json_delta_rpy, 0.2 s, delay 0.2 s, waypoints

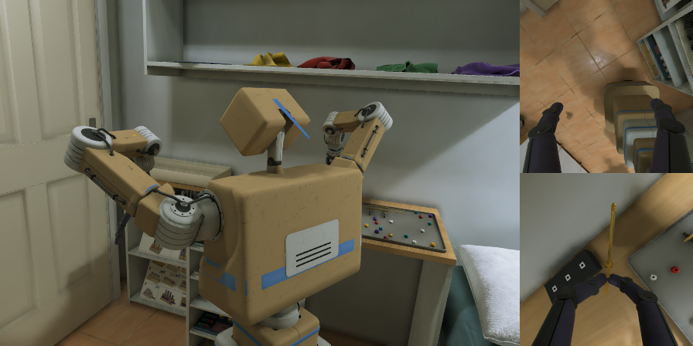R 347 -658 116, 24 -42 -87, -94 14 -32, 0, tips 0 -7 146, 0 9 146. L 409 216 32, 0 0 -100, 0 -100 0, 126, tips 0 75 146, 0 -74 147. Base. Camera -607 621 521, 73 -64 -25, -65 -76 5

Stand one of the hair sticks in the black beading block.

{"right": {"position": {"x": 148.4, "y": 12.4, "z": 27.0}, "rotation": {"roll": -30.2, "pitch": 14.2, "yaw": 20.9}, "thumb": {"thumb_x": 0.0, "thumb_y": 15.4, "thumb_z": -7.9}, "index": {"index_x": 0.0, "index_y": -22.6, "index_z": -11.7}}, "left": {"position": {"x": 0.3, "y": 0.8, "z": -0.1}, "rotation": {"roll": -0.1, "pitch": 0.0, "yaw": 0.0}}, "base": {"forward": 0.0, "left": 0.2, "turn_left": 0.1}}
